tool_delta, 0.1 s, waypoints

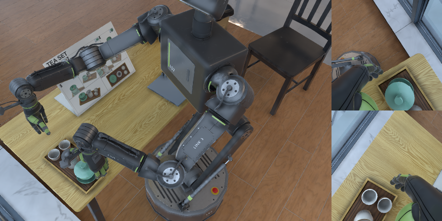R -481 991 664, 50 74 -45, -55 67 50, 96, tips 15 -25 116, 21 119 117, 4 118 118, -12 119 114, -28 115 94. L -295 992 528, -56 75 36, -63 -67 40, 96, tips 15 24 116, 21 -119 116, 4 -119 117, -13 -120 114, -28 -116 93. Base. Camera 1158, 1 78 62, 100 -1 0

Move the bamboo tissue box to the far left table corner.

R500500500500501500500t500500500i500500500m500499500r500500500l500501498 L500499501t500500500i500501500m500500500r501501501l500500500 B500500500
